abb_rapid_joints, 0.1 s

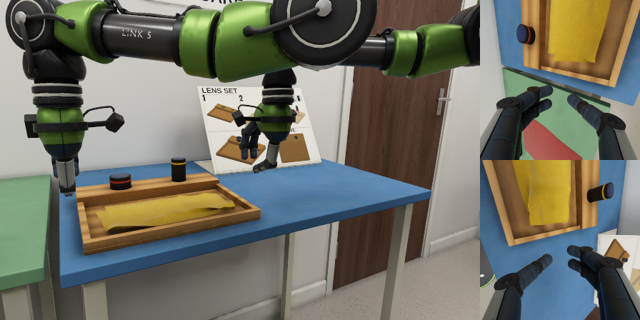R joints -57 15 77 4 -95 54, 409 189 114, 57 4 -82, 82 5 57, 22, tips 0 -20 146, 12 19 147, -12 19 147. L joints 53 3 93 -4 -99 -50, 392 546 113, 57 4 -82, -82 -5 -57, 22, tips 0 20 145, 12 -19 147, -12 -19 146. Torso joints 771. Base. Camera -189 507 268, 88 -42 -22, -43 -90 2
T_ROB_R: MoveAbsJ [-57.4,15.3,77.0,4.3,-95.2,54.0], vmax, fine, tool0;
T_ROB_R: g_MoveTo 22.2;
T_ROB_R: Set_thumb [0.0,-20.2,145.6];
T_ROB_R: Set_index [11.5,19.2,147.0];
T_ROB_R: Set_middle [-11.5,19.0,146.6];
T_ROB_L: MoveAbsJ [52.8,2.8,93.1,-4.1,-99.2,-49.8], vmax, fine, tool0;
T_ROB_L: g_MoveTo 21.8;
T_ROB_L: Set_thumb [0.0,19.8,145.5];
T_ROB_L: Set_index [11.5,-19.0,146.5];
T_ROB_L: Set_middle [-11.5,-19.2,146.3];
Set_torso [771.3];
Set_base [0.0,0.0,0.0];

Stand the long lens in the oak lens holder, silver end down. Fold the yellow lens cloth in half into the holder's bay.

T_ROB_R: MoveAbsJ [-57.4,15.0,80.8,4.1,-98.8,54.4], vmax, fine, tool0;
T_ROB_R: g_MoveTo 22.9;
T_ROB_R: Set_thumb [0.0,-20.4,146.1];
T_ROB_R: Set_index [11.5,19.4,147.0];
T_ROB_R: Set_middle [-11.5,19.7,146.8];
T_ROB_L: MoveAbsJ [53.0,3.2,96.0,-4.1,-102.4,-50.3], vmax, fine, tool0;
T_ROB_L: g_MoveTo 21.7;
T_ROB_L: Set_thumb [0.0,19.0,145.8];
T_ROB_L: Set_index [11.5,-19.1,146.4];
T_ROB_L: Set_middle [-11.5,-19.3,146.3];
